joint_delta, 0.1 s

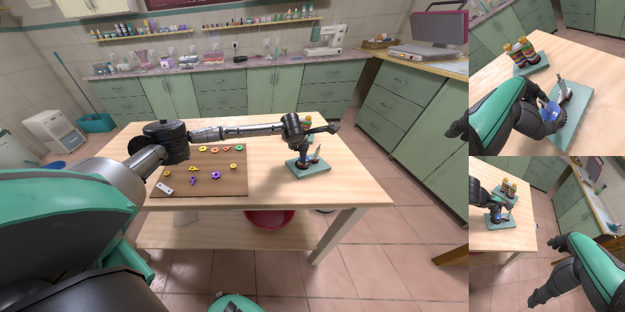R joints 106 47 -62 125 -102 106 -108, 417 -107 1144, 0 0 -100, 100 0 0, 96, tips 15 -12 123, 21 106 124, 4 106 125, -13 107 122, -28 104 102. L joints 81 37 -83 86 46 -59 77, 648 108 869, 6 -25 -97, -97 -24 0, 22, tips 15 -20 124, 15 -70 125, 6 -44 67, -10 -41 60, -21 -41 54. Torso joints 233. Base. Head 34 34. Camera 134 50 1292, 60 46 -65, 56 -83 -8

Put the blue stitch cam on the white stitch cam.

Rt500500500 L496499499499495503503497t500499500i500501500m500500500r500500499l500500500 B500500500
